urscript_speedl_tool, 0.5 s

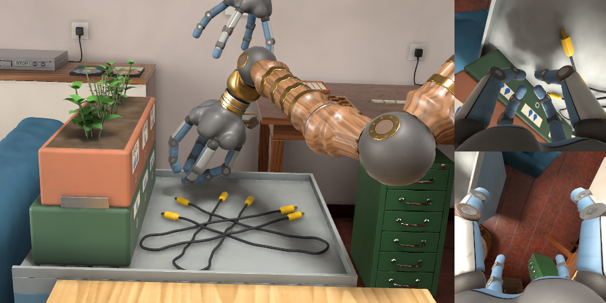R 21 221 1663, -31 95 10, 35 2 94, 195, tips 0 -110 179, 109 0 179, 0 109 179, -109 0 179. L -69 439 1259, -48 86 15, 87 48 7, 31, tips 0 26 179, 25 0 179, 0 -25 178, -25 0 179. Camera 510, 1 30 96, 100 -3 0

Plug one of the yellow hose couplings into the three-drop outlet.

speedl(in_tool([0.000, 0.000, 0.000, 0.00, 0.00, 0.00]), a=5) # right
rq_move(0) # right
set_thumb([0.000, 0.000, 0.000]) # right
set_index([0.000, 0.000, 0.000]) # right
set_middle([0.000, 0.000, 0.000]) # right
set_ring([0.000, 0.000, 0.000]) # right
speedl(in_tool([-0.025, -0.009, -0.015, -0.73, 0.05, 0.73]), a=5) # left
rq_move(211) # left
set_thumb([0.000, 0.000, 0.000]) # left
set_index([0.000, 0.000, 0.000]) # left
set_middle([0.000, 0.000, 0.000]) # left
set_ring([0.000, 0.000, 0.000]) # left
